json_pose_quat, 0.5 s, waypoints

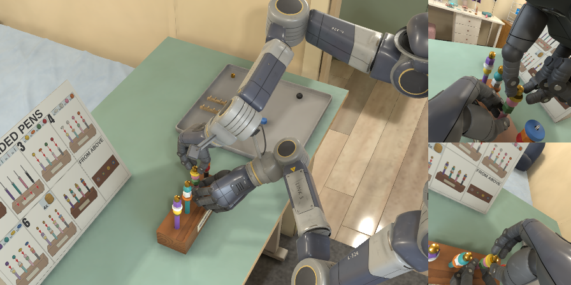R 544 -83 156, -1 -1 -100, 81 -59 0, 13, tips 14 33 124, 24 60 124, 6 61 125, -10 41 61, -22 40 56. L 538 -79 86, 74 -36 -57, -43 -90 0, 6, tips 16 -37 124, 21 -58 126, 4 -58 126, -12 -53 122, -27 -54 109. Base. Camera 393 808 1111, 9 -71 -70, -99 -12 0
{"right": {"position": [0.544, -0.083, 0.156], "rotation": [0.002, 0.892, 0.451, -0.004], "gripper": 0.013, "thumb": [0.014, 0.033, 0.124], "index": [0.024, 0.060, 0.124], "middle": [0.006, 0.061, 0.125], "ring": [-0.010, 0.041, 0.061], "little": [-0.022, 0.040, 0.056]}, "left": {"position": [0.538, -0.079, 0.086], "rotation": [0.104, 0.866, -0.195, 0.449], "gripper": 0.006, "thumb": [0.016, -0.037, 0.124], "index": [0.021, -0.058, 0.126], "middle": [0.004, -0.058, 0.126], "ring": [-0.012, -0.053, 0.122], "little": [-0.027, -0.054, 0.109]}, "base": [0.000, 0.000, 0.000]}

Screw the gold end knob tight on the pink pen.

{"right": {"position": [0.542, -0.084, 0.156], "rotation": [-0.003, 0.561, 0.828, -0.003], "gripper": 0.015, "thumb": [0.015, 0.032, 0.124], "index": [0.024, 0.062, 0.125], "middle": [0.006, 0.063, 0.125], "ring": [-0.010, 0.040, 0.064], "little": [-0.022, 0.040, 0.058]}, "left": {"position": [0.538, -0.080, 0.086], "gripper": 0.000, "thumb": [0.018, -0.050, 0.120], "index": [0.021, -0.049, 0.122], "middle": [0.005, -0.054, 0.124], "little": [-0.027, -0.055, 0.109]}}
